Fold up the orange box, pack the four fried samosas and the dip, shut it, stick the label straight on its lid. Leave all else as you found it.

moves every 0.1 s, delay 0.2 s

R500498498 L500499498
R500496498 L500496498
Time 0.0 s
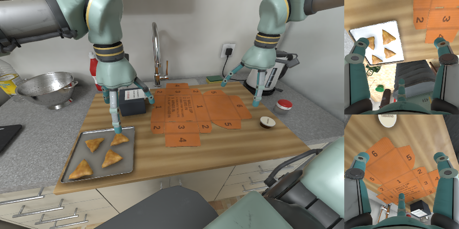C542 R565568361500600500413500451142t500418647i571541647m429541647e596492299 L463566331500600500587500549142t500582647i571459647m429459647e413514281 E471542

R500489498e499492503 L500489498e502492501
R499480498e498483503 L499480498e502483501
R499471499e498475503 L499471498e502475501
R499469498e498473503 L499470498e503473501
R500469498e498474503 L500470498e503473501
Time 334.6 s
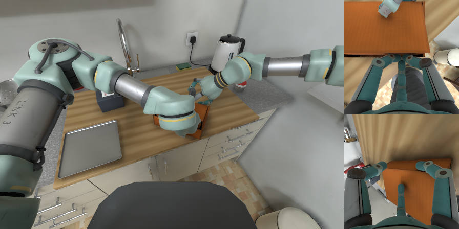C547 R520602370448579532519547414071t500456646i538522647m463520646e602533307 L512603333521584550596473506003t500510647i508495647m491495647e435538325 E500547

L496492492
Rm496513501 L492474493498500501500
L489457500496500502500
Rm498507500 L487457521495500502500
Rm499505500 L487472540494500502500t500499500
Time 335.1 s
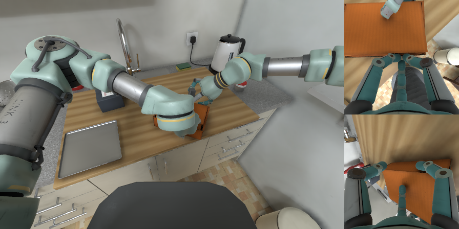C547 R520602370448579531520547414074t500456646i538522647m460526647e602533307 L510600331520584550596473506004t500511647i508495647m491495647e434536324 E500547

Rm500504500 L490495544494500502500t500498499
R499500499m500503500 L494513534
R501497500m501502500 L497524516498500501500
R503492500m501501500 L498525504
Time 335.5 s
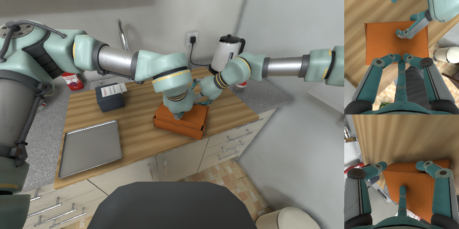C547 R520602370448579531520547414075t500456646i538522647m460527647e602533308 L506589343518588544597476508004t500511647i508495647m491495647e426530322 E500547

R506485501m502499500 L498523497
R509478501m502495500 L498520495
R513476500m501494500 L498517495
R514478498m501495500 L498513497
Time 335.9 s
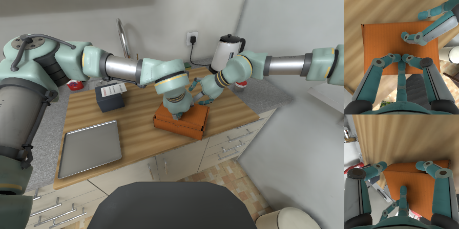C547 R521600370448580531520547414075t500456646i538522647m460529647e603532306 L506598346517589542597477508003t500510646i508495647m492495647e426536323 E500547

R510485498 L498508498m498498501
R504492498
Lm497498501
hold
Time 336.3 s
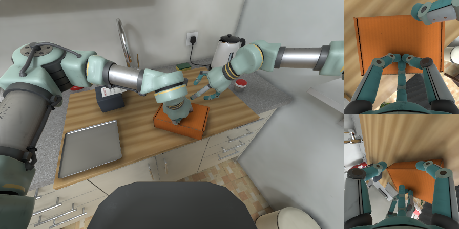C547 R526593370448579532520547414073t500456646i538522647m461523647e606530303 L505603346517589542597477508002t500510646i508495647m493496646e426540324 E500547

Lm497497502
L499499498m496497502
hold
R500498501498501501500t500504500i496498500m504498500 L499496498
R508495510491507509500t500512500i490494500m510494500 L498482499m496497503
R516492521482514518500i490494500m511494500 L494466499
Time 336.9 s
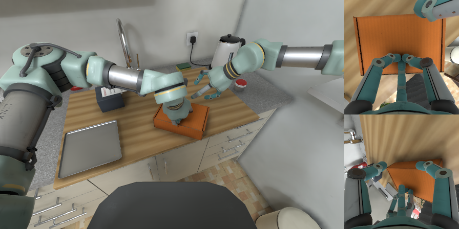C547 R527592370448580531520547414072t500456646i538522647m462522647e606530303 L505604346517589542597477508002t500510646i508495647m493496646e426540324 E500547

R524494528476519525500t500512500i490494500m511494500 L484456498m500500501
R527498530474520527500t500511500i489494500m511493500 L474456497m502501499
R527505529473520527500t500511500i490494500m510494500 L469464496m502502498
R526510528473520527500t500503499i495497498m506496498 L471473496
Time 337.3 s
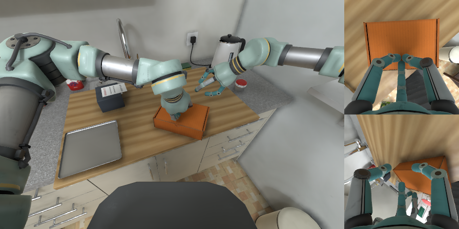C547 R531591376438575525500532405049t500467646i528516647m472517647e608537304 L503594345517589542597477508006t500510646i508495647m489493648e423534322 E500547

R525517525473521527500t500512495i484491492m517490492 L480485497m501501499
R525520523474521527500t500502499i496498498m504497498
R523521520476519524500t500512496i486492494m514492493
R519518517480516521500t500496503i505503504m494504504
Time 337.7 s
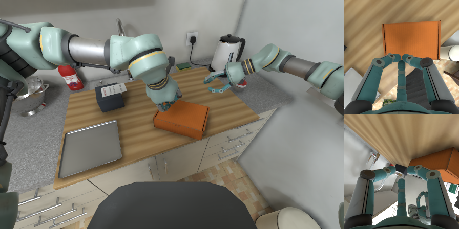C547 R541594387421558520471493405026t500477645i518510645m483510645e606551307 L494584345517589542597477508004t500510646i508495647m491495646e413527317 E500547

R512511510488511513500t500502500i497498500m504498499
Rt500495503i508505505m491505505
R499499499499502501500
R498497498500500500500t500497502
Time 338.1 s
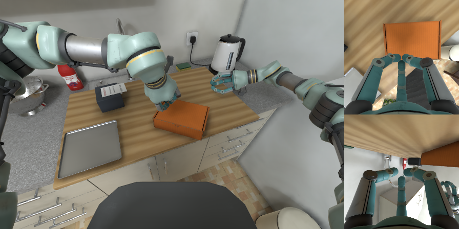C547 R548600394412541525459460418016t500482645i513507644m488507644e601562309 L493584344517589542597477508004t500510646i508495647m491495646e413527317 E500547

R499498498
hold
hold
hold
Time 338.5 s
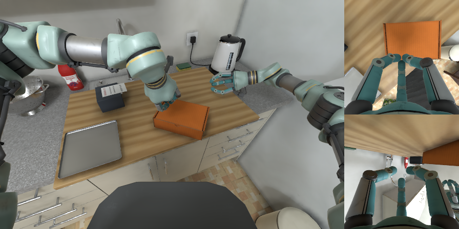C547 R549600394412540525458458419025t500479647i517510647m482510646e601563310 L493584345517589542597477508004t500510646i508495647m491495646e413527317 E500547

hold
R497497497
R497497497
R497497497
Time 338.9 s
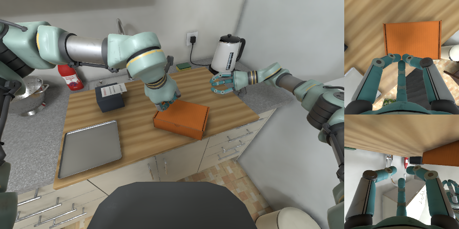C547 R549601394412540525458458419026t500479647i518510647m482510647e601563309 L493584345517589542597477508004t500510646i508495647m491495646e413527317 E500547

R498498497
hold
hold
B500500501
B500500508
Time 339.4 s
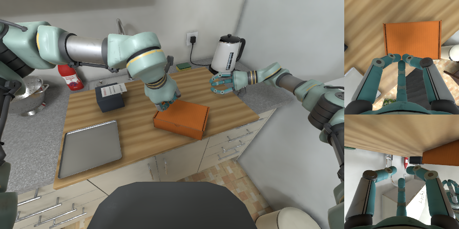C547 R548600394412540525458458419026t500479647i518510647m482510647e602563309 L493584345517589542597477508004t500510646i508495647m491495646e413527317 E500547

B500500522
B500500538
B500500551
B500500561
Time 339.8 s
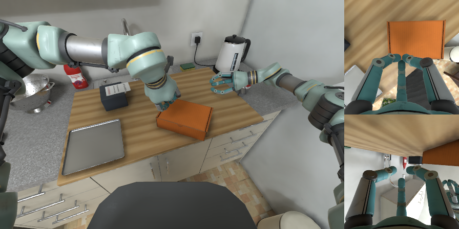C547 R548600394412540525458458419026t500479647i518510647m482510647e602563308 L493584345517589542597478508004t500510646i508495647m491495646e414527319 E500547

B500500569
B500500573
B500500572
B500500567
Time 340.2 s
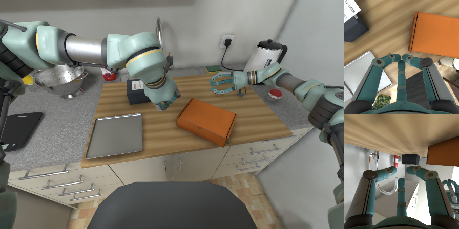C547 R548600394412540525458458419026t500479647i518510647m482510647e604563306 L493584345517589542597477508004t500510646i508495647m491495646e415527319 E500547

B500500559
B500500548
B500500535
B500500519
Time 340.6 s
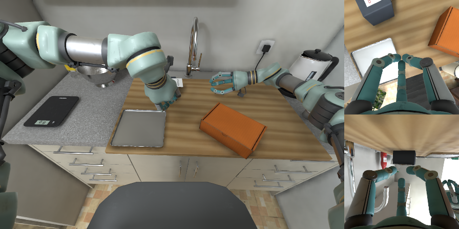C547 R548600394412540525458458419026t500479647i518510647m482510647e604563307 L493584344517589542597477508004t500510646i508495647m491495646e415527319 E500547

hold
hold
hold
hold
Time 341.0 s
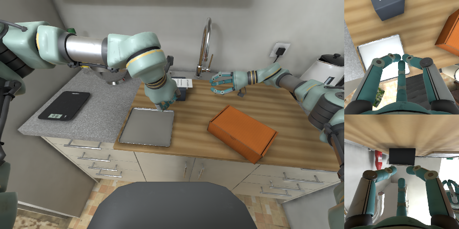C547 R548600394412540525458458419026t500479647i518510647m482510647e602563309 L493584344517589542597477508004t500510646i508495647m491495646e413527317 E500547

hold
hold
R484502502
R469506507
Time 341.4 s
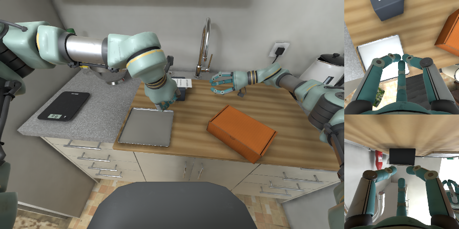C547 R548600394412540525458458419026t500479647i518510647m482510647e602563309 L493584345517589542597477508004t500510646i508495647m491495646e413527317 E500547

R455510511500501500500
R450509513
R452506511
R458502509500501499500
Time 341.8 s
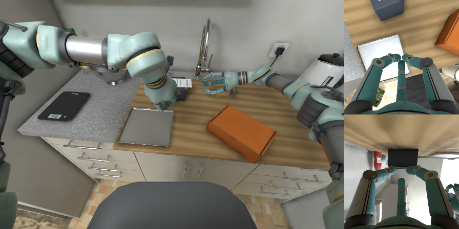C547 R537603397412540526458458420026t500479647i518510647m482510647e596564312 L493584345517589542597477508004t500510646i508495647m491495646e413527317 E500547

R468498507
R475496505
R485496502
hold
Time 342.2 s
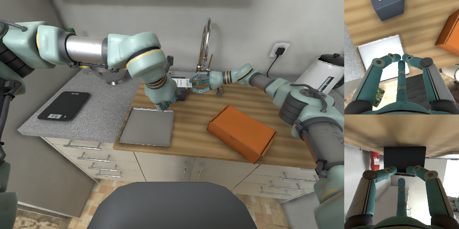C547 R523604402412540526457458420026t500479647i518510647m482510647e587566317 L493584344517589542597477508004t500510646i508495647m491495646e413527317 E500547

hold
hold
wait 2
R500498497
R501499497
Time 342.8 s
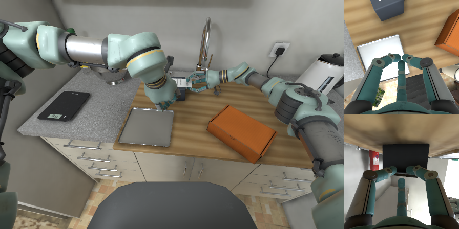C547 R521604402412540526457458420026t500479647i518510647m482510647e584566318 L493584344517589542597477508004t500510646i508495647m491495646e413527317 E500547

hold
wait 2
R499498497t500505500i496498500m504498500
Ri496497500
Rt500505500i495497500m505498500
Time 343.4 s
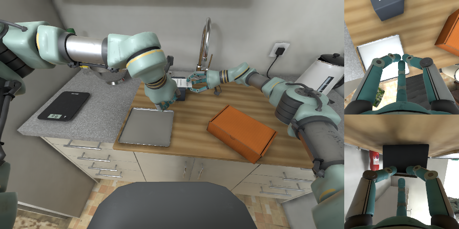C547 R521604402412540526457458420025t500479647i518510647m482510647e585566318 L493584344517589542597477508004t500510646i508495647m491495646e413527317 E500547

Rt500505500i495497500m505497500
Rt500505500i495497500m504497500
Rt500505500i495497500m505497500
Rt500505500i495497500m505497500
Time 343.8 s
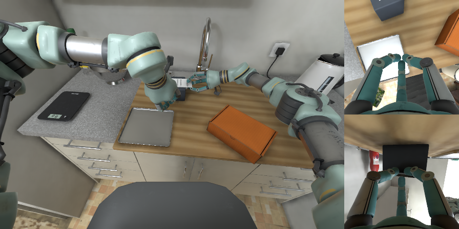C547 R521604402412540526457458420013t500486647i512507647m487508647e585566318 L493584344517589542597477508004t500510646i508495647m491495646e413527317 E500547

Rt500505500i495497500m505497500
Rt500506499i495497499m501500499
Ri497499499m503498498
Rt500505497i495497497m507496496
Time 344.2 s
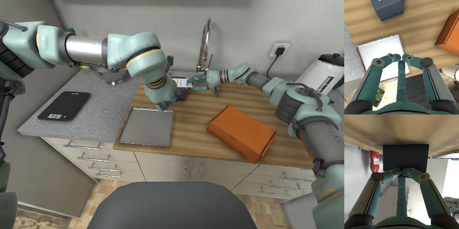C547 R521604402412540527457458420004t500489648i507504647m490506648e585566318 L493584344517589542597477508004t500510646i508495647m491495646e413527317 E500547

Rt500508495i491495494m511493494
hold
Rm511494494
Rt500506497i493496496m510495495
Ri492496495
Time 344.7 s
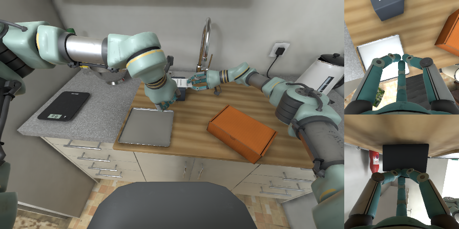C547 R521604402412540526457458420000t500492646i506503646m491505647e585566318 L493584344517589542597477508004t500510646i508495647m491495646e413527317 E500547

Rm511494495
hold
hold
R499497498
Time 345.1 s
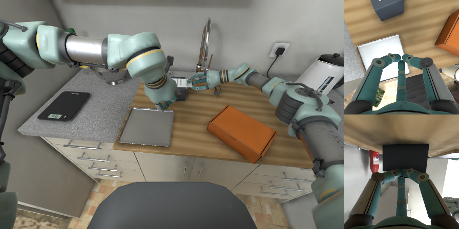C547 R521604402412540526457458420000t500492646i505503646m491505647e585566318 L493584345517589542597477508004t500510646i508495647m491495646e413527317 E500547

R499495498
R498492498
R498491497i493497496m509495495
R498490497t500504498i494497497m507496496
R498489497
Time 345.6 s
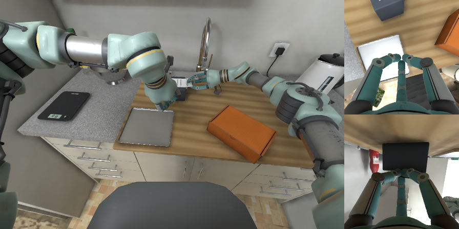C547 R521603402412540526457458420000t500492646i506503646m492504647e585565318 L493584345517589542597477508004t500510646i508495647m491495646e413527317 E500547

Rt500505498m508496496
R499494498m507496496
hold
hold
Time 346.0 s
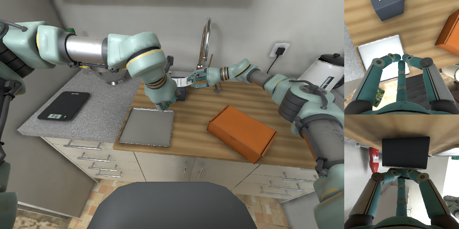C547 R521600402412540526457458420000t500492646i506503646m492504647e586563317 L493584344517589542597477508004t500510646i508495647m491495646e413527317 E500547

Rt500504498
R499498497
hold
R498495497
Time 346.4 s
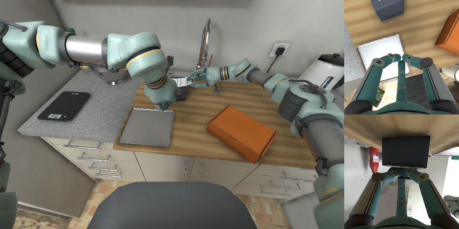C547 R520600402412540526457458420000t500492646i506503646m492504647e585563318 L493584344517589542597477508004t500510646i508495647m491495646e413527317 E500547

R497491498
R495486498
R493484498
R492482498
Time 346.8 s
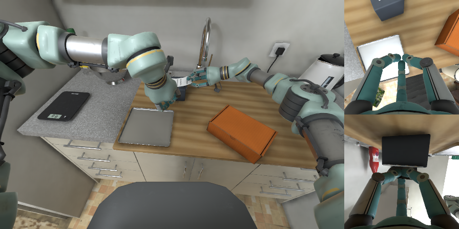C547 R520599402412540526457458420000t500492646i506503646m492504647e586563318 L493584344517589542597477508004t500510646i508495647m491495646e413527317 E500547

R492482498
R492481498
R491481498
R491479497
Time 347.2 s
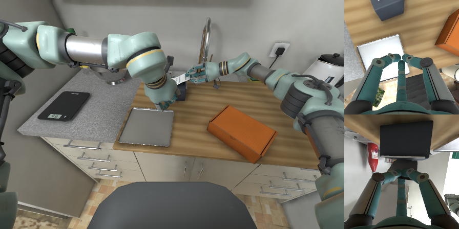C547 R518593403412540526457458420000t500492646i506503646m492504647e586559318 L493584344517589542597477508004t500510646i508495647m491495646e413527317 E500547

R492479496
R495477493
R497476488
R500478480
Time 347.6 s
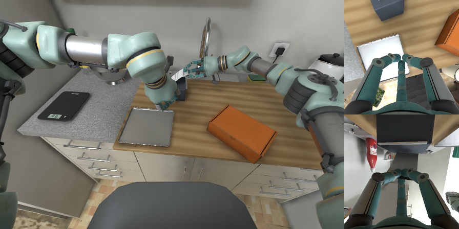C547 R515587402412540526457458420000t500492646i506503646m492504647e586556318 L493584344517589542597477508004t500510646i508495647m491495646e413527317 E500547

R503481473
R505486469
R506490470
R505495477e517493489
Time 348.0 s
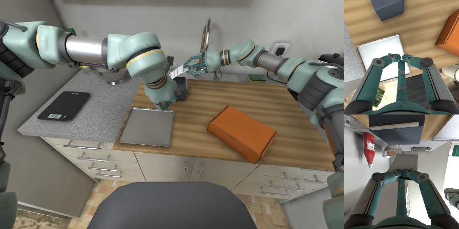C547 R515579397413540527456458420000t500492646i506503646m492504647e593550315 L493584344517589542597477508004t500510646i508495647m491495646e413527317 E500547

R502497487
hold
hold
hold
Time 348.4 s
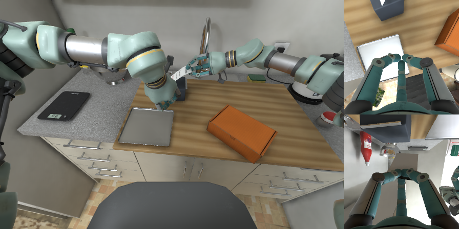C547 R517577389413540527456458420000t500492646i506503646m492504647e601547310 L493583345517589542597477508004t500510646i508495647m491495646e413527317 E500547

hold
hold
hold
R499498499
hold
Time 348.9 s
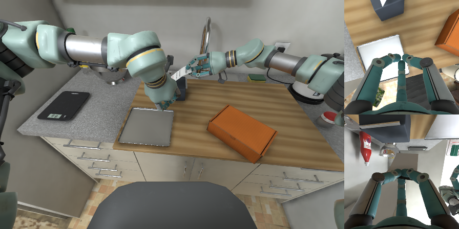C547 R517577389412540526457458420000t500492646i506503646m492504647e601547310 L493583345517589542597477508004t500510646i508495647m491495646e413527317 E500547

hold
R499499499
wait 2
B500500499
B500500492
B500500479
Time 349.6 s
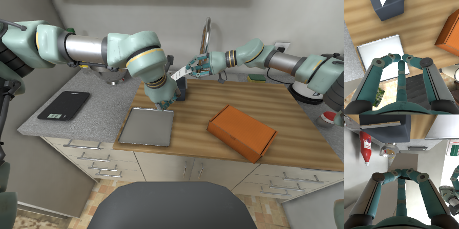C547 R517577389412540526457458420000t500492646i506503646m492504647e601547310 L493583345517589542597477508004t500510646i508495647m491495646e413527317 E500547

B500500463
B500500449
B500500438
B500500432
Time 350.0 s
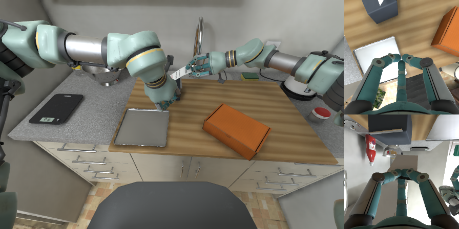C547 R517577389413541526457458420000t500492646i506503646m492504647e601547310 L493583345517589542597477508004t500510646i508495647m491495646e414527317 E500547

B500500428
B500500429
B500500432
B500500440
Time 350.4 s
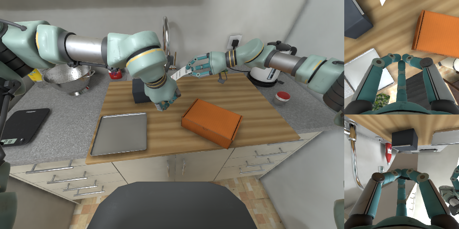C547 R517577389412540526457458420000t500492646i506503646m492504647e601547310 L493583344517589542597477508004t500510646i508495647m491495646e413527317 E500547

B500500451
B500500465
B500500480
hold
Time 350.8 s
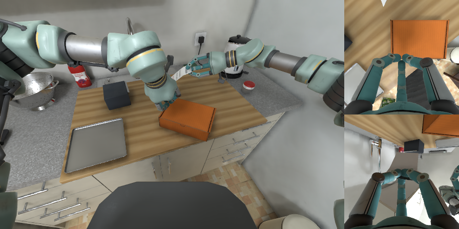C547 R516577389412540526457458420000t500492646i506503646m492504647e601547310 L493583345517589542597478508004t500510646i508495647m491495646e413527317 E500547

hold
hold
hold
hold
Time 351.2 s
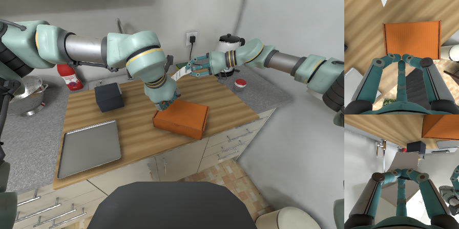C547 R516577389412540526457458420000t500492646i506503646m492504647e601547310 L493583345517589542597477508004t500510646i508495647m491495646e413527317 E500547

R500501484501503500500 L485502504
R499503469501506500500 L471506511
R499504455501509500500 L464509521
R498504448501511500500 L469510527
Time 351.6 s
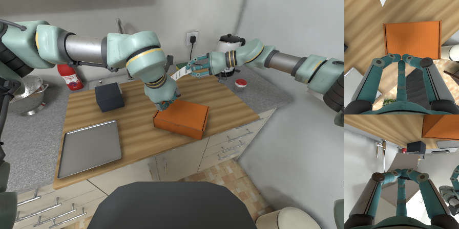C547 R516577388413540527456459420000t500492646i506503646m492504647e602547309 L492583345517589542597477508004t500510646i508495647m491495646e412527317 E500547

R498505445502511499500 L479510529
R497507445502511500500 L488508527
R496509448501510500500 L495505517
R495512452501510500500
